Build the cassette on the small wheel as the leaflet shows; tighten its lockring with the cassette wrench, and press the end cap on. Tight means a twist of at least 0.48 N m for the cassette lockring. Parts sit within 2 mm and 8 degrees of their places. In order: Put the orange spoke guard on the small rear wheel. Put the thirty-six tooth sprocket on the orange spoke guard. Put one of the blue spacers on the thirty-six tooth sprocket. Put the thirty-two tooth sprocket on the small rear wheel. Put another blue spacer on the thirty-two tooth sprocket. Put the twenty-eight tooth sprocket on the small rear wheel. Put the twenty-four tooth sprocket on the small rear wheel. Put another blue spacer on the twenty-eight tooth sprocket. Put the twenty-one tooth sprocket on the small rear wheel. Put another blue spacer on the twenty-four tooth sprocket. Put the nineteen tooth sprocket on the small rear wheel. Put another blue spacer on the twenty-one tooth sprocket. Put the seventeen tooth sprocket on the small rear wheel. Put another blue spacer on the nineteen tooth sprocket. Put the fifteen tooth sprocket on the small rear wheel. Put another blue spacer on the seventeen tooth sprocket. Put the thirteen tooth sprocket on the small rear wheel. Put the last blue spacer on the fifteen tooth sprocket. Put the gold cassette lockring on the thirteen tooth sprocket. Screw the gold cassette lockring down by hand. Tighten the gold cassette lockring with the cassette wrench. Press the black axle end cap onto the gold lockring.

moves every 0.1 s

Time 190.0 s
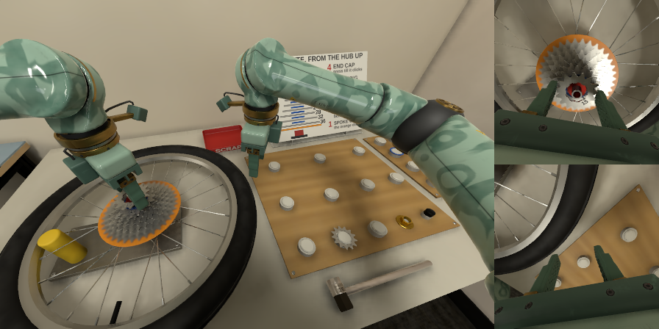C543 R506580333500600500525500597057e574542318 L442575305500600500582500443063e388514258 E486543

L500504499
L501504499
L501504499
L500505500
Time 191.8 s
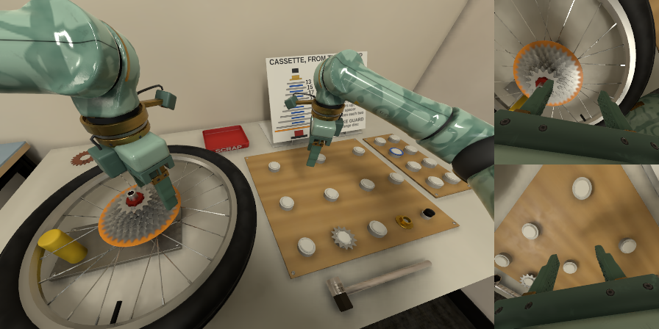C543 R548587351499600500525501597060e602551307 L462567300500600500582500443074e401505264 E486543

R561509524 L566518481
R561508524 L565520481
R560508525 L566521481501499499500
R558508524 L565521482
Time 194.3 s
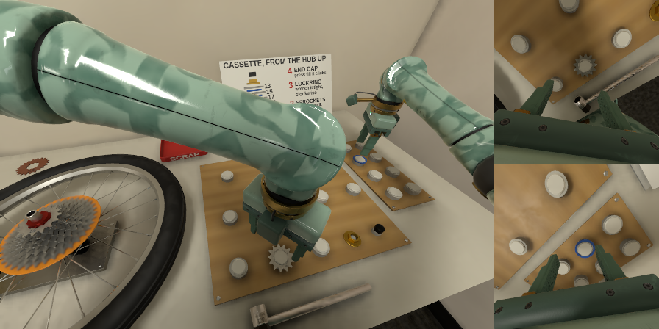C543 R593594370500600499525501597060e608555301 L512583287500600500582500443074e444506280 E486543

B501480500
hold
hold
hold
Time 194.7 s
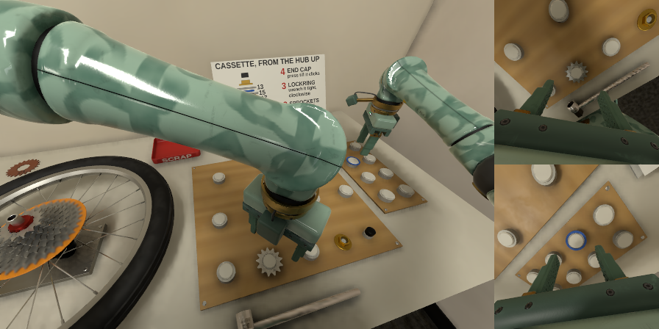C543 R593593370500600499525501597060e608555301 L512583287500600500582500443074e444506280 E486543

hold
hold
hold
hold
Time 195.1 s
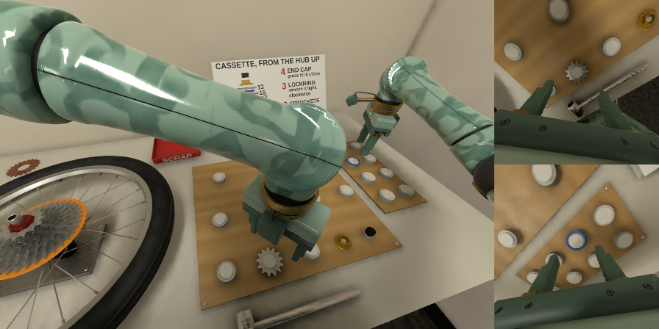C543 R593593370500600499525501597060e608555301 L512583287500600500582500443074e444506280 E486543

hold
hold
L500513500500496500500
R500501499 L500527500500492500500
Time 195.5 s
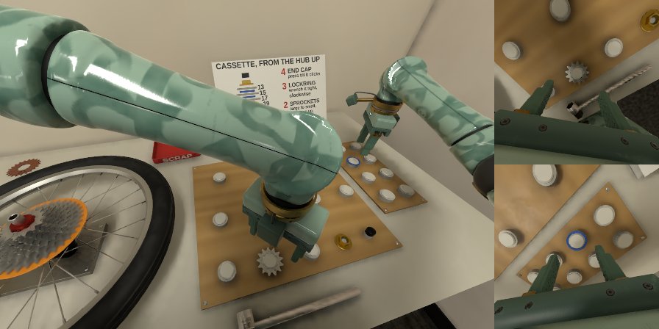C543 R593593370500600500525500597060e608555302 L513586288500600500585500447074e445507281 E486543

R499513500 L501539499500489500500
R499524500 L501542500500488500500
R499527500 L500536500500490500500
R499523500 L500526500501494499500
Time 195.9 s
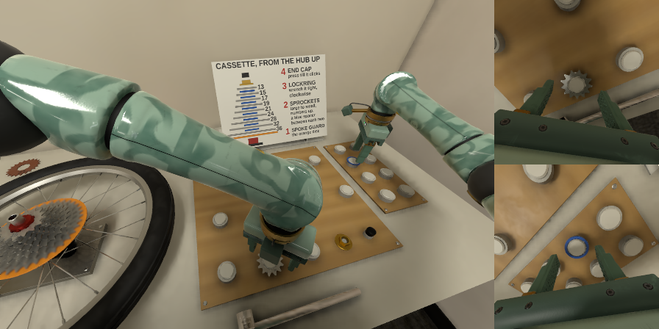C543 R593601370500600499525501597060e608558301 L513601288499600499591500459074e448515283 E486543

R499519500 L500519499
R499516500 L500515499
R499509500 L500509500500500500500
R500503499501500500476 L500503499500500500474
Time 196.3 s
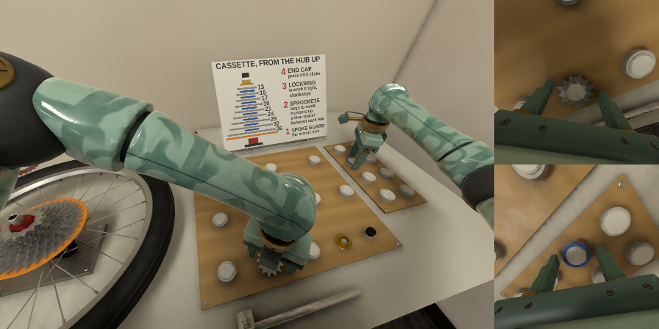C543 R592608370500600499525501597060e608561300 L513608288500600500592500461073e450518284 E486543

hold
R500499499500500500500
hold
R500498500 L500498500
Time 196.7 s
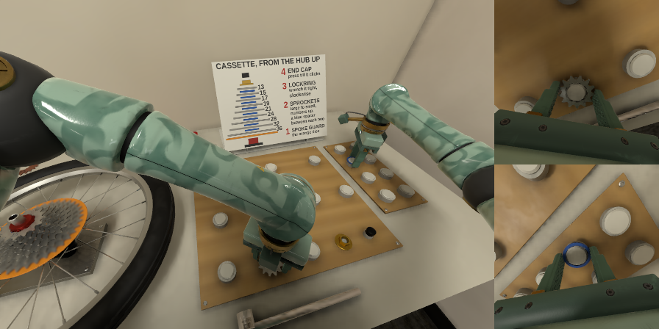C543 R593608370500600500525500597043e608561300 L513608287500600500592500461055e450518284 E486543

R500488500 L500489500500501500492
R500476499500500500490 L500477499500504500500
R500460499 L500461499500509500500
R500449499 L500449499500512500500
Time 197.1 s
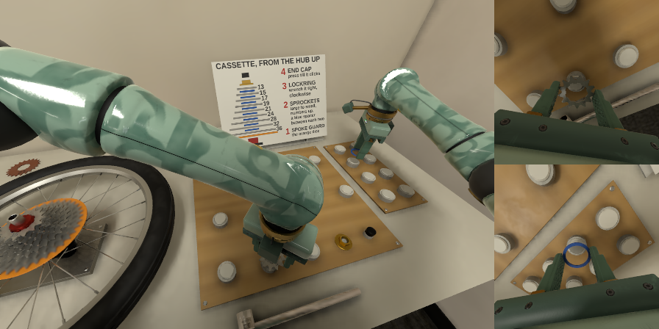C543 R592596370500600500525500597043e608557301 L513596288501600500588500453055e447513283 E486543

R500451499 L500451499500512501500
R500462499 L500463499499509501500
R501479500 L500480500499505500500
L500492500
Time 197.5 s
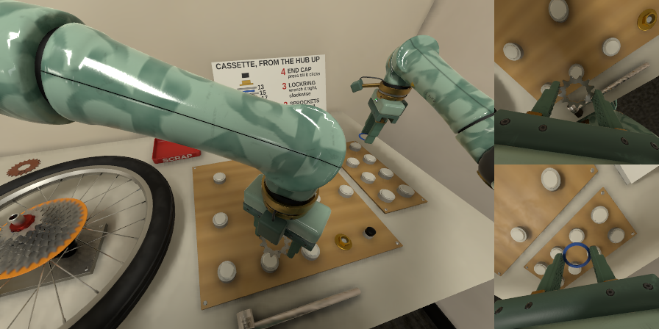C543 R593583370500600500525500597043e608550303 L513583288501600500582499443055e445506280 E486543

hold
hold
hold
B500508500
B500521500
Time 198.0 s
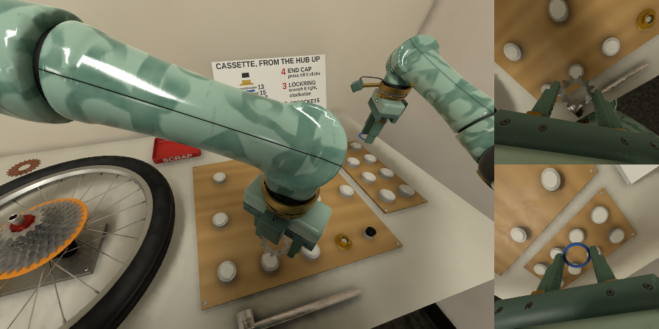C543 R592584370500600500525501597043e607549303 L513583287500600500582500443055e444506280 E486543

B500536500
R496497498 B500548500
B501556500
B501560500
